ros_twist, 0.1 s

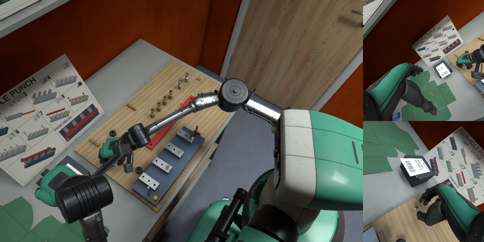R 601 152 907, 0 0 -100, 87 49 0, 23, tips 15 28 124, 24 66 125, 6 66 125, -10 40 66, -22 39 59. L 491 339 1220, 0 0 -100, -100 0 0, 96, tips 15 12 123, 21 -106 124, 4 -106 125, -13 -107 122, -28 -104 102. Base. Camera 228 393 1813, 25 -50 -83, -83 -55 8

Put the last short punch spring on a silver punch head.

right_twist: {linear: {x: 0.010, y: 0.004, z: -0.037}, angular: {x: 0.00, y: 0.00, z: 0.00}}
right_gripper: {position: 0.024}
right_thumb: {thumb_x: 0.000, thumb_y: 0.000, thumb_z: 0.000}
right_index: {index_x: 0.000, index_y: 0.000, index_z: 0.000}
right_middle: {middle_x: 0.000, middle_y: 0.000, middle_z: 0.000}
right_ring: {ring_x: 0.000, ring_y: 0.000, ring_z: 0.000}
right_little: {little_x: 0.000, little_y: 0.000, little_z: 0.000}
left_twist: {linear: {x: 0.000, y: 0.000, z: 0.000}, angular: {x: 0.00, y: 0.00, z: 0.00}}
left_gripper: {position: 0.096}
left_thumb: {thumb_x: 0.000, thumb_y: 0.000, thumb_z: 0.000}
left_index: {index_x: 0.000, index_y: 0.000, index_z: 0.000}
left_middle: {middle_x: 0.000, middle_y: 0.000, middle_z: 0.000}
left_ring: {ring_x: 0.000, ring_y: 0.000, ring_z: 0.000}
left_little: {little_x: 0.000, little_y: 0.000, little_z: 0.000}
cmd_vel: {linear: {x: 0.000, y: 0.000}, angular: {z: 0.00}}
